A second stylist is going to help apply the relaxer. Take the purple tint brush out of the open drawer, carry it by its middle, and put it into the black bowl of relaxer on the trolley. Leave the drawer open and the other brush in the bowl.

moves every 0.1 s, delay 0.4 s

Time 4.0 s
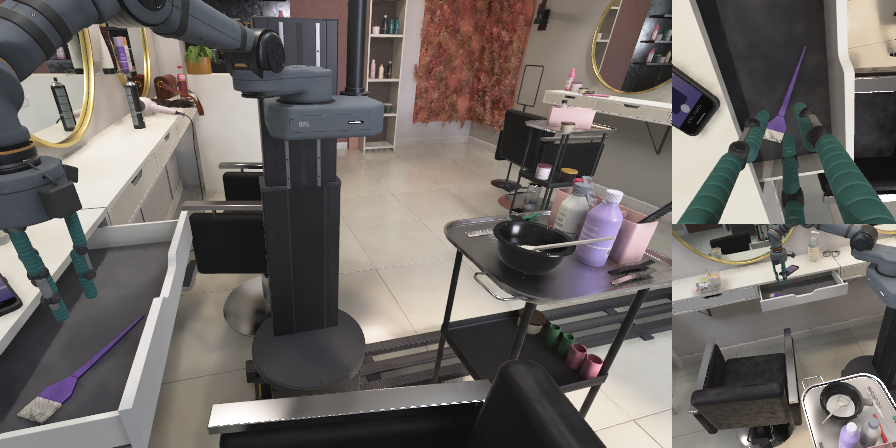C527 R405587351501600501569499573041e426487398

R501507498
hold
hold
R501501499
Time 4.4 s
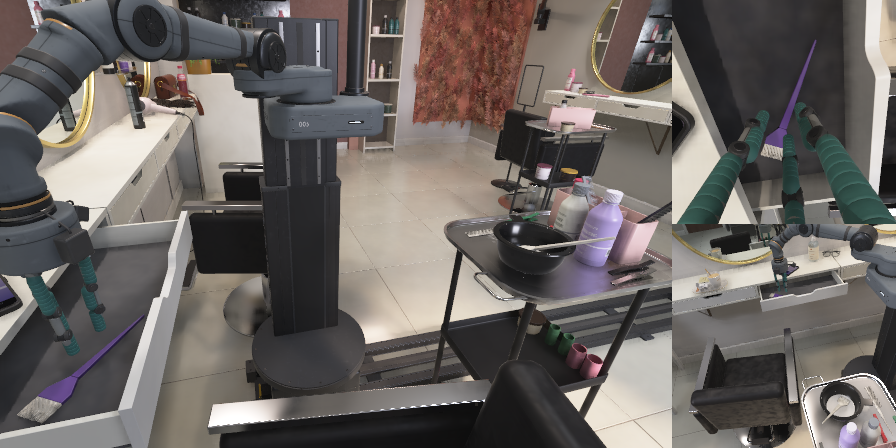C527 R405599351500600501569500573041e426496397

R505506497
R509512495500499500500
R508516494
R505517495
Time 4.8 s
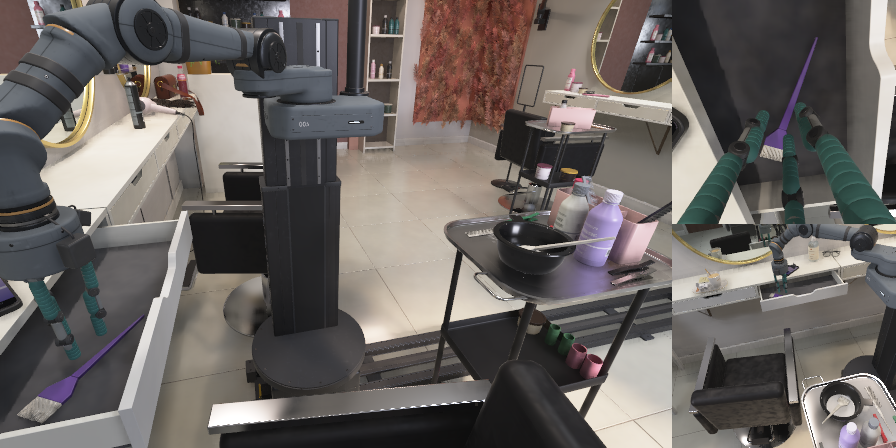C527 R405600350500600500569500572041e426496396

R502514498
R501510500
R499505500
hold
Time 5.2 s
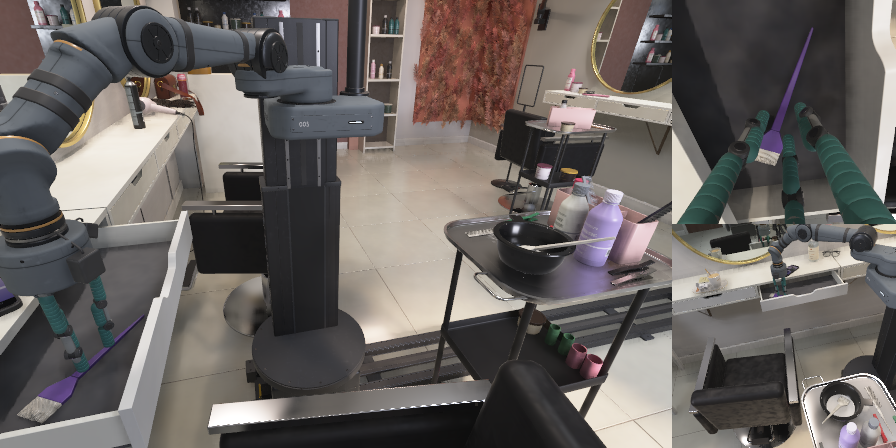C527 R408606348500600500568500573041e428502395

R500500500
R500500500500500500460
hold
hold
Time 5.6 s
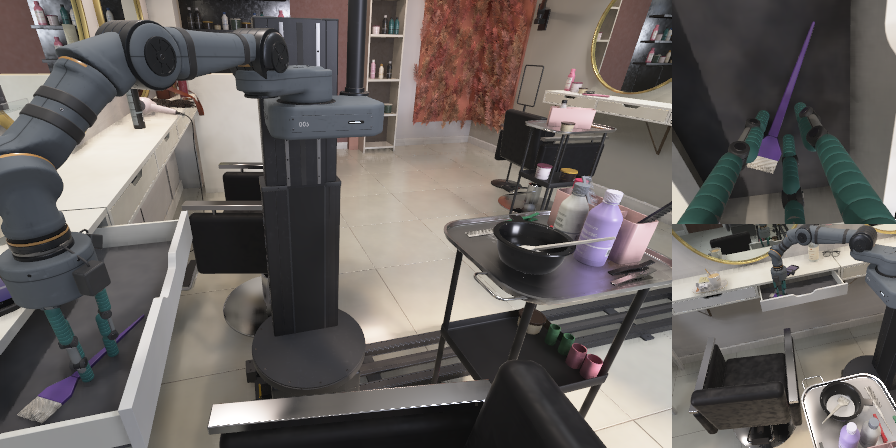C527 R408609348500600500568500573041e428504394

hold
hold
hold
hold
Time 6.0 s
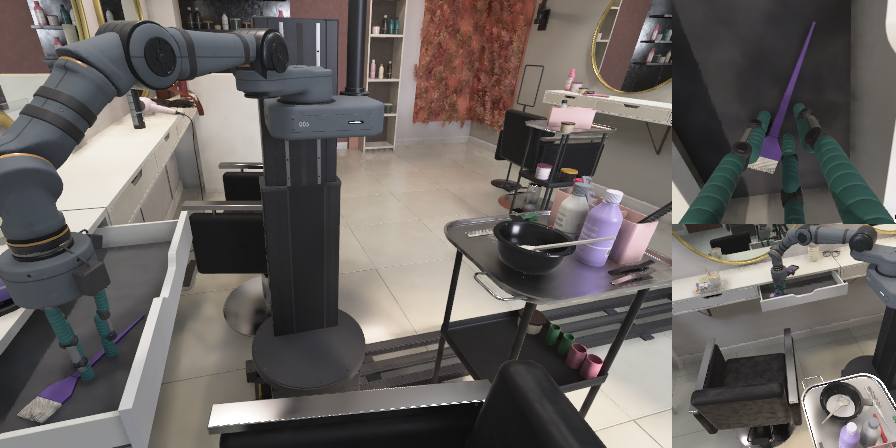C527 R408609348500600500568500573030e428504394

hold
hold
hold
R501490500
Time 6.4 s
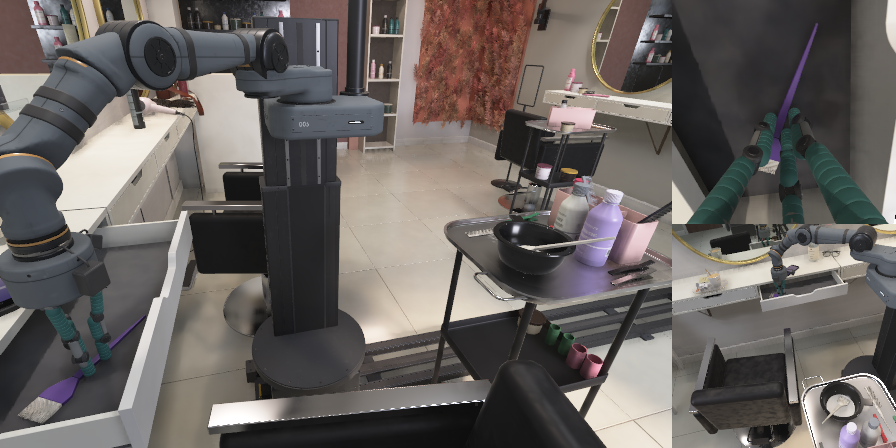C527 R408609348500600500568500573020e428504394

R501478500
R502466501
R503459502
R504452501
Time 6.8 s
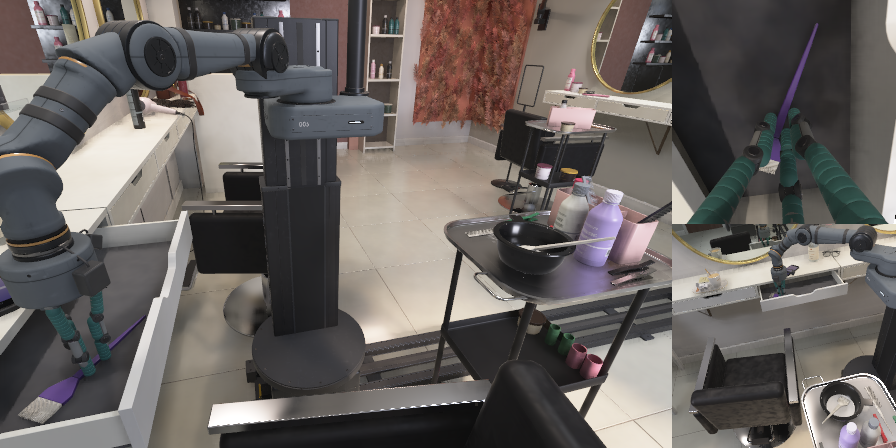C527 R408607348500600500568500573020e428502394

R505449501
R511448503501501500500e508464511
R520451505501503500500
R531460509501507499500
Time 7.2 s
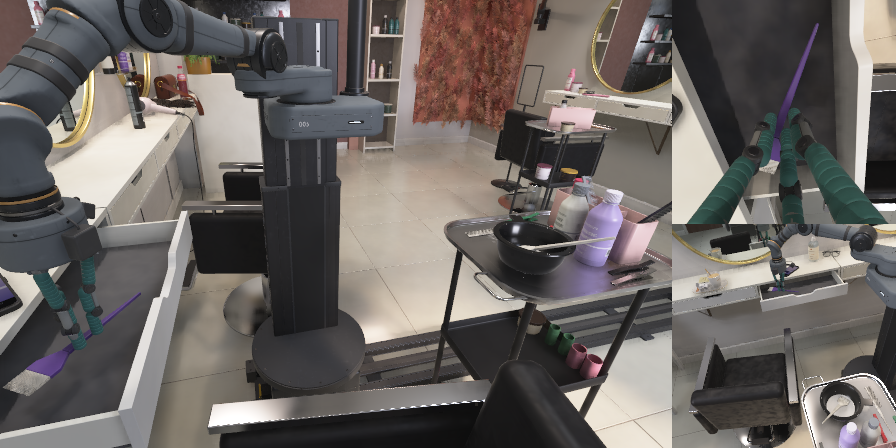C527 R409590349500600499568501573020e429487397

R541470512501511499500
R548481513501514500500
R549489514501517500500
R548496514501518499500
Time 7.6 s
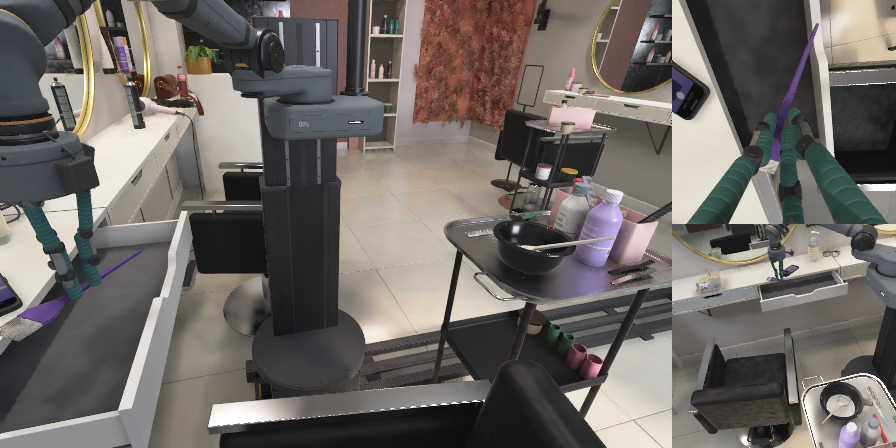C527 R417569351500600499572501569020e434470402

R546499513501518499500
R545500513501519499500
R545500513500519499500
R545500513499518498500
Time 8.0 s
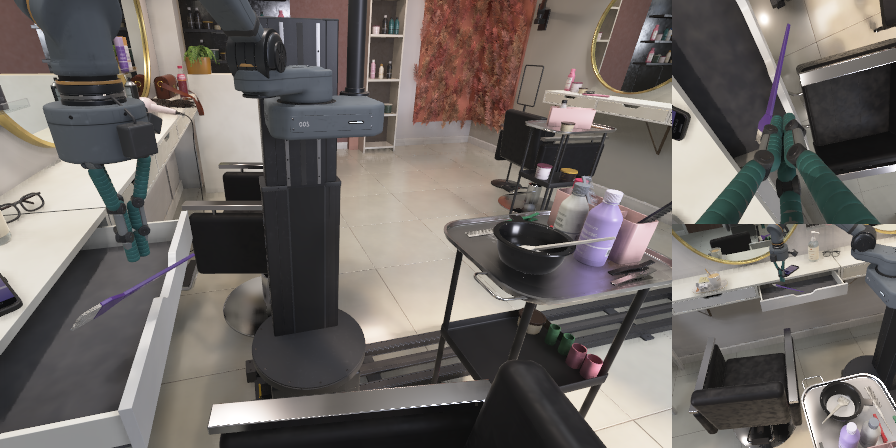C527 R437564358500600499587501550002e446458407

R545500513499518498500
R545500513499519497500
R544501513499518497500
R544501513498518496500
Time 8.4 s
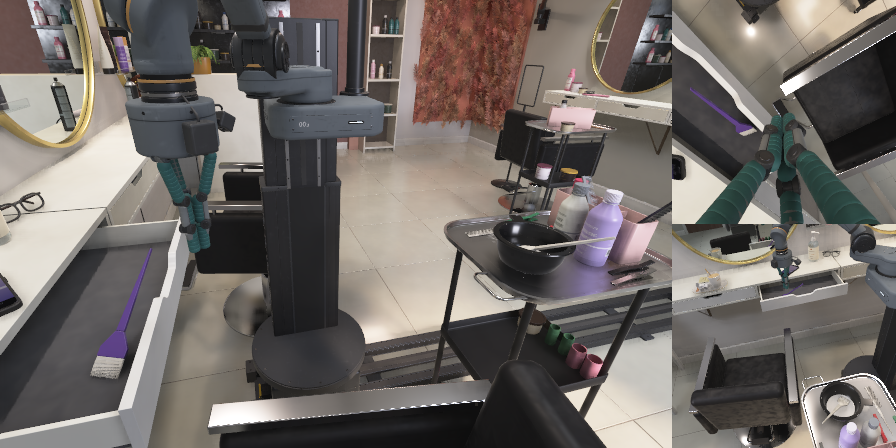C527 R457564365501600498597500524002e457452410

R544500512498518496500
R544499512498518496500
R545500512498518495500
R545500512498518495500
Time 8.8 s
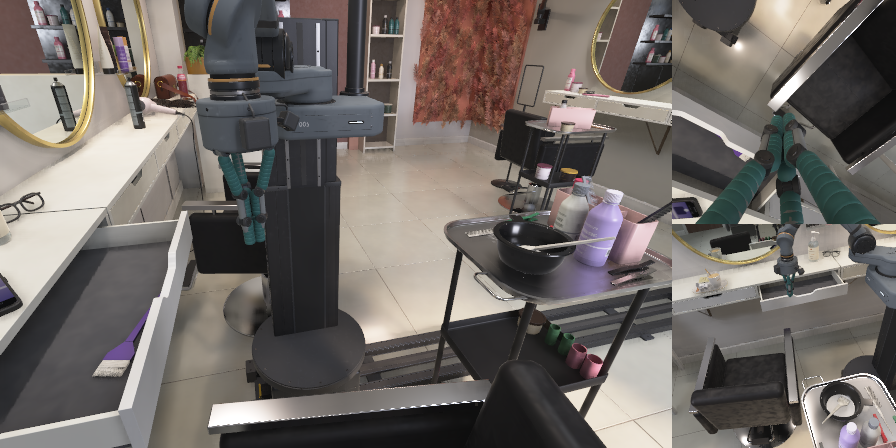C527 R476564371504600495600495497002e468447414

R543500512499518495500e519496509
R544500513499517494500e520497509
R543500513499517494500e522496508
R543500512499518494500e524496507
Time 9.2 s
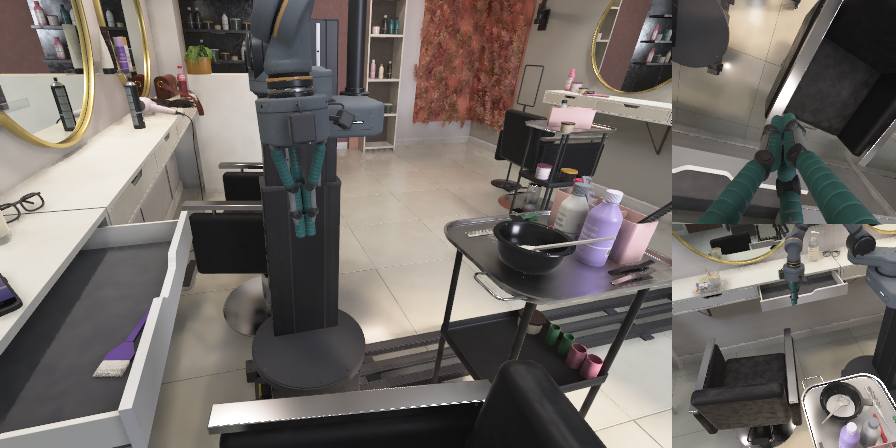C527 R495564377509599490595488470002e478444418

R545500512499518494500
R544500512499517494500
R544500512499517493500
R544500512500517493500
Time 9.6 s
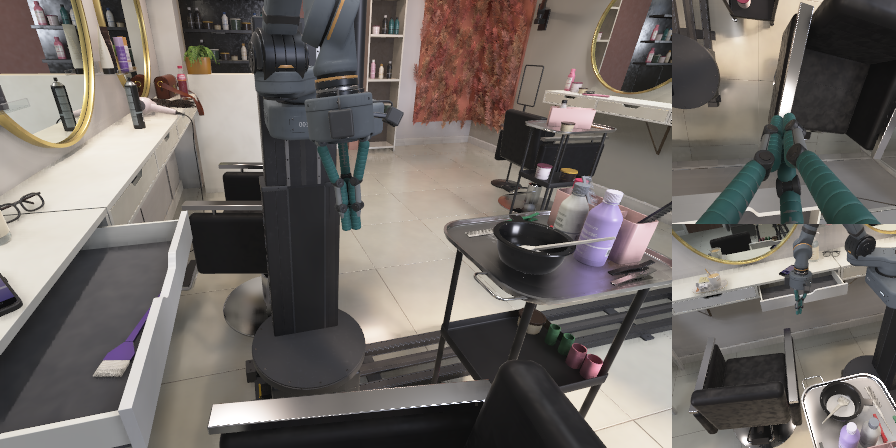C527 R514564384514598486582480446002e488442422

R543499512500517493500
R544499512500517493500
R545500512500517493500
R544500512501516492500
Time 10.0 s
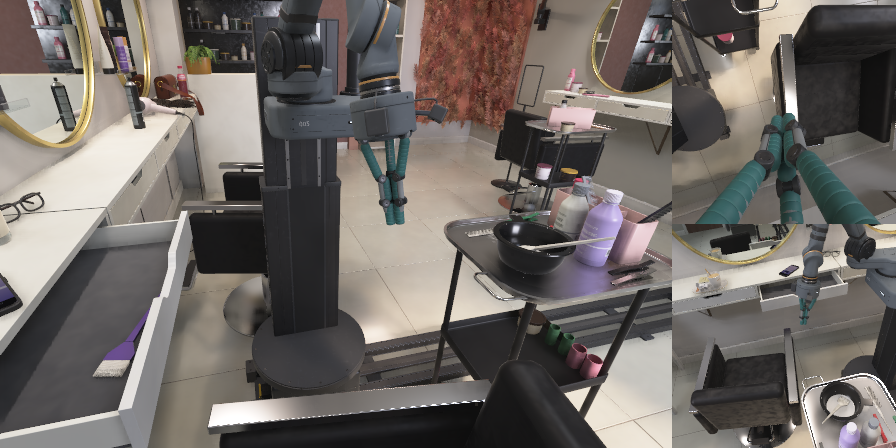C527 R533565390519596481563473427002e501442425

R544499512501516492500
R544498512501516492500
R544499512501516492500
R545500512501516491500
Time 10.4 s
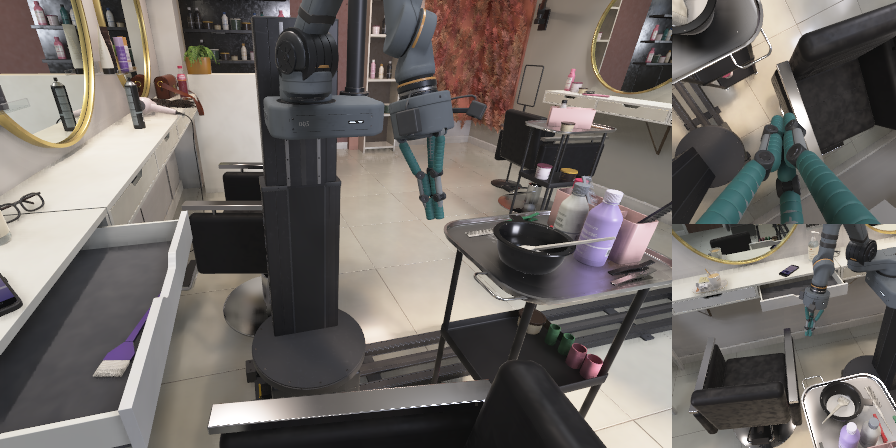C527 R552565396524594476539468414002e513443429

R546500512501516491500
R548500513501516492500
R551500514501514493500
R552502515501510494500
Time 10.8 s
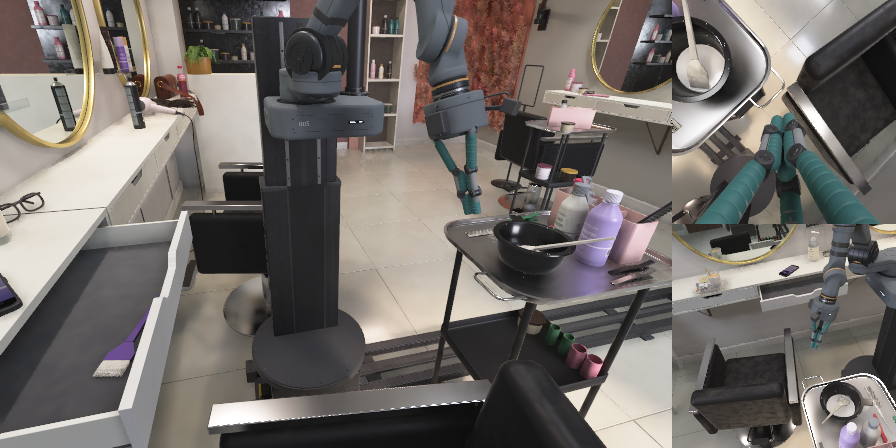C527 R570565402529592472512468406002e525445435

R550505514501507495500
R544509513500504497500
R536512510499502498500
R525515507
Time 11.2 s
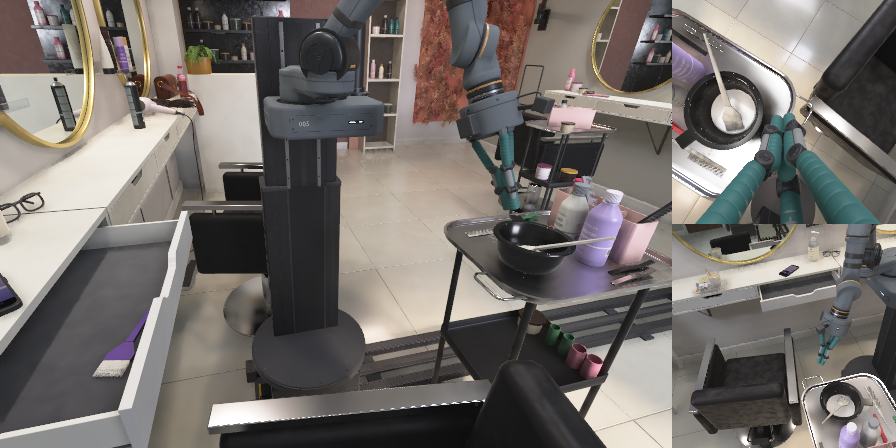C527 R592565409532589469490470405002e541448441

R514516503
R505510501
hold
hold
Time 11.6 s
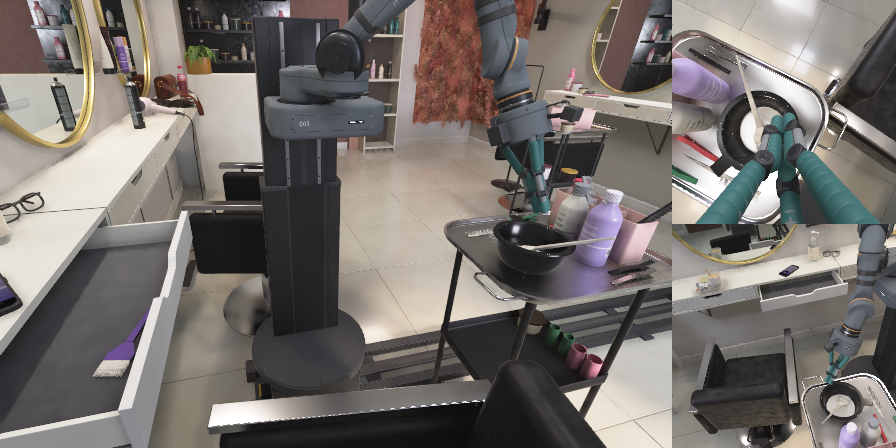C527 R607571415533588467484471406002e555454446

hold
R488500497500500501510
R475500494500499501518
R462500492501498500500
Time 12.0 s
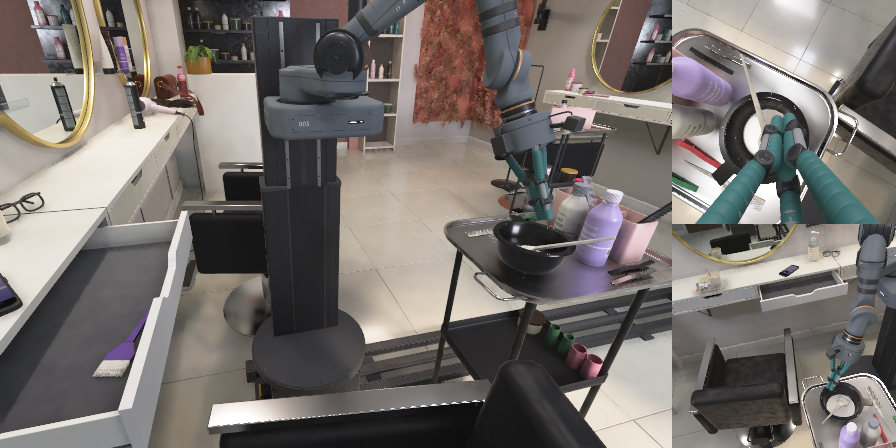C527 R609573415534588467484471406002e556457446

R453500490501497501525
R448501489500494502500
R448501490500492503513
R446501490501490504500
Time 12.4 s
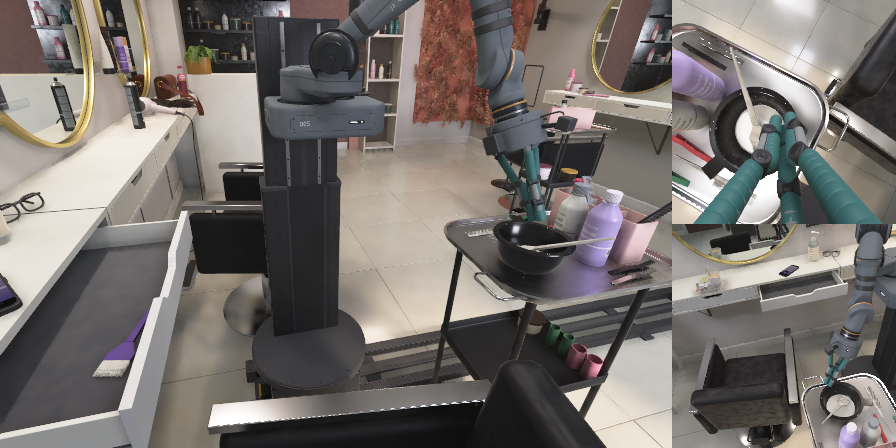C527 R599573413534588467486470405014e549456442

R444501489501488504500
R445501489501485505500
R447501490501484505500
R457501492501487505500
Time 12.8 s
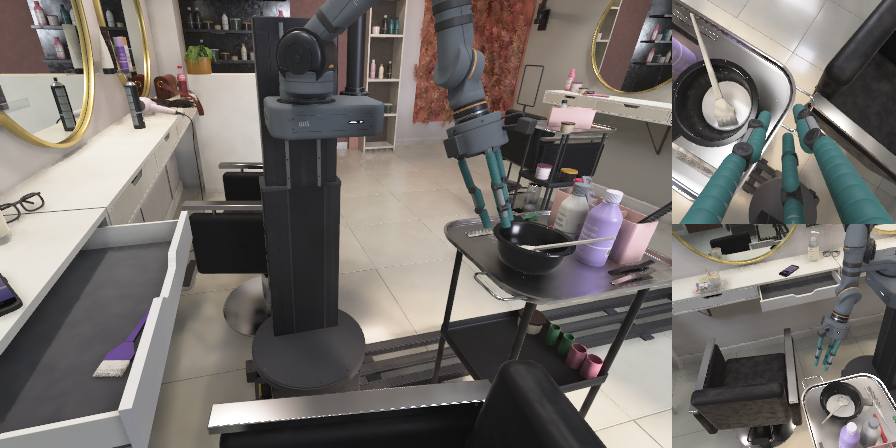C527 R577574407534589470498469405035e529454436

R467501493501490504500
R474501493501491503500e459514509
R473500494501491503500e460515511
R466498495501488503500
